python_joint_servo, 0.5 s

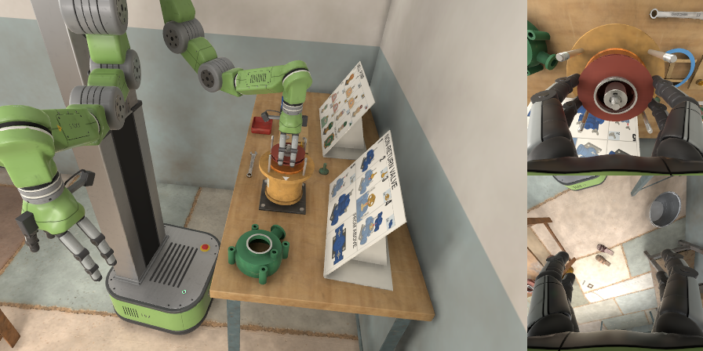R joints 73 -17 88 46 110 160 47, 203 -590 304, 0 0 -100, 99 -17 0, 126, tips 18 -74 147, 18 74 147, -18 74 147, -18 -74 147. L joints -23 8 36 67 123 144 64, 509 11 195, 0 0 -100, -13 99 0, 96, tips 19 58 147, 18 -55 147, -18 -56 147, -18 57 147. Torso joints 825. Base. Camera 619 -922 836, -15 77 -62, 97 23 5
right.servo_j([1.270, -0.295, 1.539, 0.797, 1.913, 2.790, 0.815])
right.gripper.move(0.126)
right.move_thumb(0.018, -0.074, 0.147)
right.move_index(0.018, 0.074, 0.147)
right.move_middle(-0.018, 0.074, 0.147)
right.move_ring(-0.018, -0.074, 0.147)
left.servo_j([-0.406, 0.147, 0.631, 1.161, 2.149, 2.518, 1.110])
left.gripper.move(0.096)
left.move_thumb(0.019, 0.058, 0.147)
left.move_index(0.018, -0.055, 0.147)
left.move_middle(-0.018, -0.056, 0.147)
left.move_ring(-0.018, 0.057, 0.147)
torso.move(0.825)
base.move(0.000, 0.000, 0.000)

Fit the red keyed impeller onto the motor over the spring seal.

right.servo_j([1.269, -0.296, 1.540, 0.796, 1.912, 2.791, 0.814])
left.servo_j([-0.407, 0.144, 0.630, 1.164, 2.150, 2.517, 1.112])
left.gripper.move(0.115)
left.move_thumb(0.019, 0.066, 0.147)
left.move_index(0.018, -0.065, 0.147)
left.move_middle(-0.018, -0.066, 0.147)
left.move_ring(-0.018, 0.067, 0.147)
